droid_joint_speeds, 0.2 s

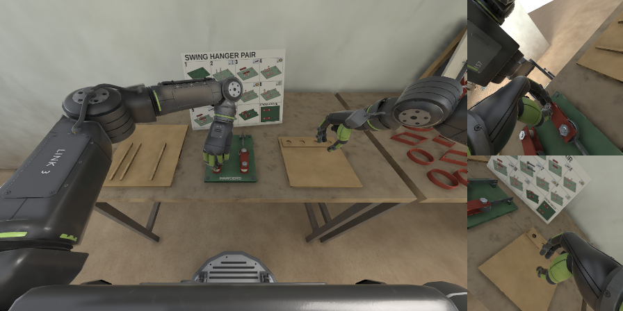R joints 122 77 -112 124 79 -63 36, 435 -288 120, 0 -1 -100, 97 25 -1, 24, tips 15 27 124, 24 66 125, 6 66 125, -10 40 66, -21 39 59. L joints 95 10 -100 71 125 -112 -134, 416 59 55, -5 1 -100, 95 -29 -5, 12, tips 15 -33 124, 24 -59 125, 6 -60 125, -10 -41 62, -22 -39 56. Torso joints 328. Base. Head 0 50. Camera 99 -2 462, 64 0 -77, 0 -100 0

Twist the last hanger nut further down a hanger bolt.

[0.00, 0.00, 0.00, 0.00, 0.00, 0.00, 0.00, 0.75, 0.000, 0.000, 0.000, 0.000, 0.000, 0.000, 0.000, 0.000, 0.000, 0.000, 0.000, 0.000, 0.000, 0.000, 0.000, 0.00, 0.00, 0.00, 0.00, 0.00, 0.00, 0.00, 0.79, 0.001, 0.013, 0.001, 0.000, -0.011, 0.001, 0.000, -0.015, 0.001, 0.000, 0.000, 0.000, 0.000, 0.000, 0.000, 0.000, 0.000, 0.000, 0.00, 0.00, 0.00]
